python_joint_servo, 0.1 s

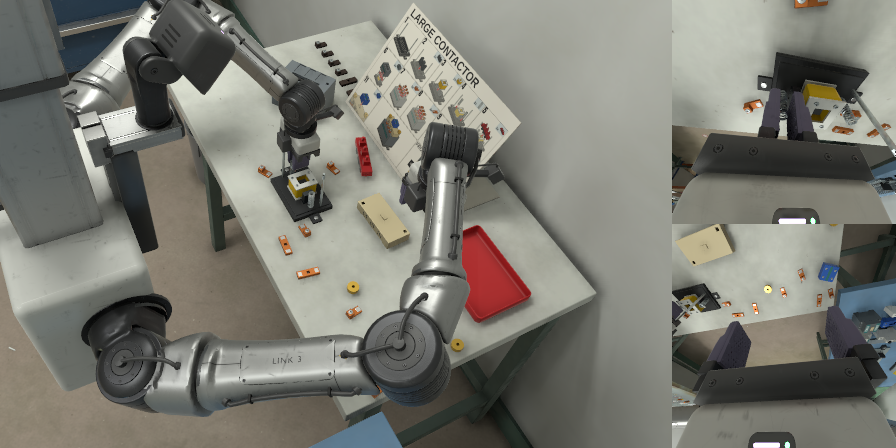R joints 114 34 -96 89 110 -98 56, 547 -168 303, 0 0 -100, 0 -100 0, 94. L joints 104 44 -116 109 94 -71 63, 497 218 68, 0 0 -100, 2 -100 0, 13. Torso joints 230. Base. Camera 40 -660 1188, 33 49 -81, 89 -45 9
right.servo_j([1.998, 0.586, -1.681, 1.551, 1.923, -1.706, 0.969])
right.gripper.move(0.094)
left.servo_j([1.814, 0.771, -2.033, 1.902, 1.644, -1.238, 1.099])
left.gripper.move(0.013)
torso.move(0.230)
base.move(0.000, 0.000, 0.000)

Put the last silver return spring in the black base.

left.servo_j([1.809, 0.767, -2.033, 1.893, 1.654, -1.243, 1.091])
left.gripper.move(0.007)
